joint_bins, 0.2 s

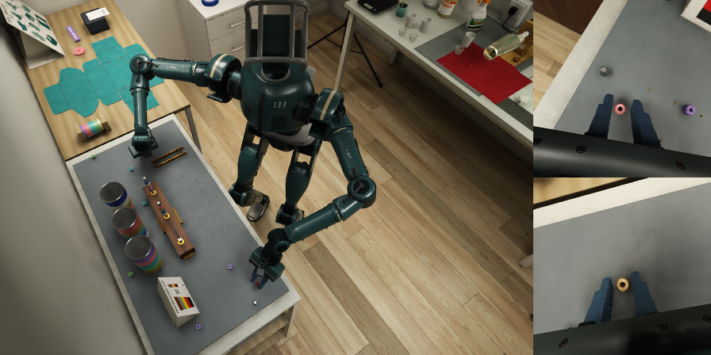R joints 95 78 -120 109 -111 93 155, 322 -491 29, -25 -43 -87, -86 50 0, 26. L joints 87 43 -104 84 -108 48 35, 620 220 59, 48 -14 -86, -27 -96 1, 26. Torso joints 361. Base. Camera 921 413 1287, -48 -24 -84, -44 90 -1

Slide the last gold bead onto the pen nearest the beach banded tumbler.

128 128 128 128 128 128 128 0 128 128 128 128 128 128 128 59 128 128 128 128
